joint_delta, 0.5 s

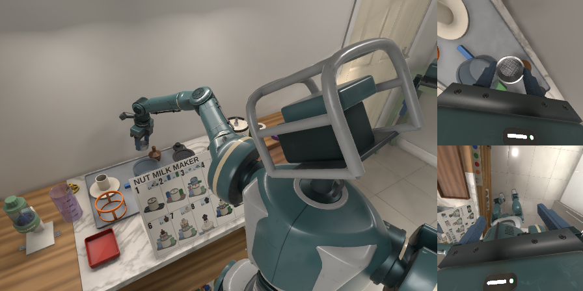R joints 160 24 -116 84 -30 106 -126, 332 -116 1419, 0 0 -100, 0 -100 0, 110. L joints 104 54 106 60 70 60 0, 118 808 1000, -6 19 -98, 94 34 1, 56. Torso joints 483. Base. Camera -364 -83 1734, 59 52 -62, 66 -75 0

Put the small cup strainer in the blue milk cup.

L454327502568491535787497
